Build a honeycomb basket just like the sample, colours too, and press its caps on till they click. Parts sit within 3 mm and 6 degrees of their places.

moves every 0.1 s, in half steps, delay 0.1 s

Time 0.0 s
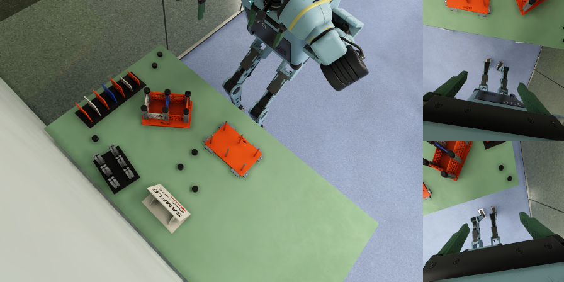C566 R490687465500600500432500573110e457668524 L555682432500600499432500573110e598647371

hold
B503502503
B512506512
B524511523
B535517534
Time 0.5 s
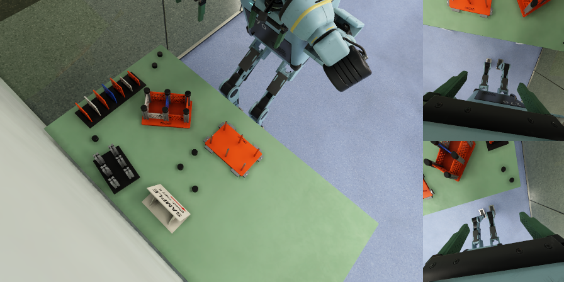C566 R489686457499600499429500571110e454668514 L556682427500600499429501570110e601647366

B544522542
B550526549
B554528553
B555528555
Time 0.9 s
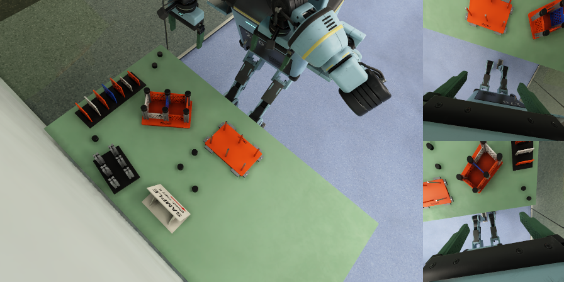C566 R488687419500600499420500560110e445668471 L559682399500600499420500559110e612647346

B554528553
B550526549
B544522543
B535518536
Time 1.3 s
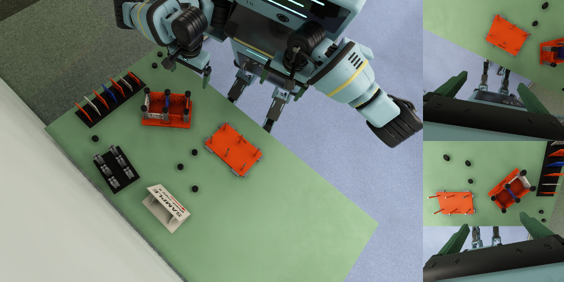C566 R493687383500600500412500548110e443668435 L565682373500600500412500548110e623647331

B525513526
B514507514
hold
hold
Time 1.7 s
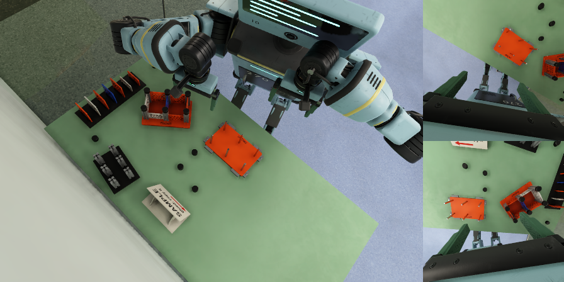C566 R497687366500600500409500542110e444668410 L570682361500600500409500542110e633647321

hold
hold
hold
hold
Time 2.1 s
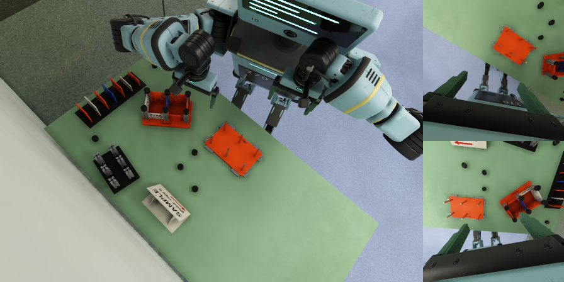C566 R497687368500600499409500542110e444668411 L570682362500600499409500542110e632647322

hold
hold
hold
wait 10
R476498491498502501460e494494516 L511498482
